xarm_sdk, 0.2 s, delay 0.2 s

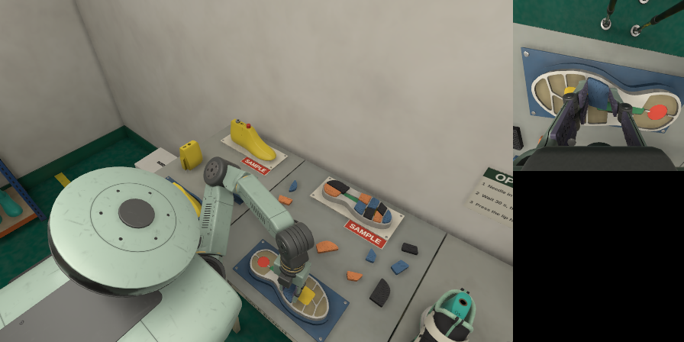R 404 -158 56, 0 0 -100, -18 98 0, 33. Base. Camera 56 -383 916, 52 50 -69, 67 -74 -3
arm.set_servo_cartesian([404.5, -158.1, 56.0, 179.9, -0.1, -169.5])
arm.set_gripper_position(236)
base.move(0.0, 0.0, 0.0)

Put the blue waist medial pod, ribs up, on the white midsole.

arm.set_servo_cartesian([404.7, -158.4, 49.0, 179.9, 0.0, -169.6])
arm.set_gripper_position(171)
base.move(0.0, -0.1, 0.0)
